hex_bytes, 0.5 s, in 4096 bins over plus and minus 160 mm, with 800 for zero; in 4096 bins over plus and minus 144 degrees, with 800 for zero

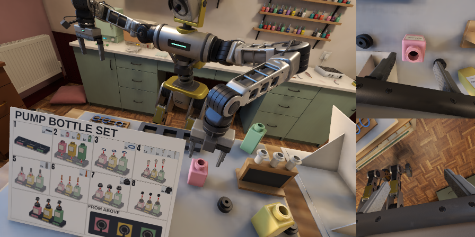R -381 283 798, 0 100 0, -89 0 46, 110. L 126 392 313, 0 100 0, 95 0 -33, 76. Base. Camera 533, 7 62 78, 99 -11 0

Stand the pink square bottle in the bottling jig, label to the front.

8008008008008008000008087F68688068047EA4F2800800800
